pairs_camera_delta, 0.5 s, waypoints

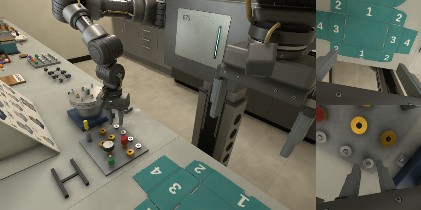R -164 65 776, -2 84 53, -100 -6 5, 29. L 143 34 315, -3 84 53, -65 -42 63, 110. Base. Camera 517, 3 -84 -53

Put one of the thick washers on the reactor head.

R: position x=-1 y=+11 z=+7 rotation rx=-0.1 ry=+0.0 rz=+0.0 | L: position x=+0 y=+0 z=+0 | base forward=+0 left=+0 turn_left=+0.0
